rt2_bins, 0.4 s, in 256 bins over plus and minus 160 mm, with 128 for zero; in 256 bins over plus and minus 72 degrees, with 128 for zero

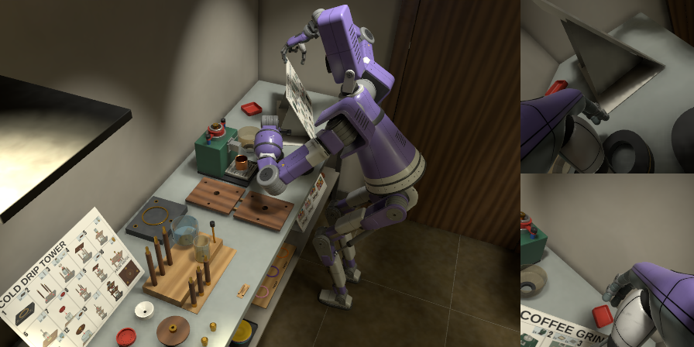R 422 -250 384, 0 0 -100, 99 15 0, 61, tips 15 9 125, 24 84 125, 7 85 126, -10 41 66. L 404 -1 70, -1 0 -100, -25 97 1, 96, tips 15 10 124, 24 -101 126, 6 -104 125, -10 -40 66. Base. Camera -195 1593 1313, 30 -71 -64, -92 -39 1

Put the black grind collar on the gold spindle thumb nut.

0 128 128 128 128 128 128 94 128 128 128 128 128 128 128 128 128 128 128 128 128 128 120 128 128 128 1 128 128 128 128 128 128 128 128 128 128 128 128 128 128 128
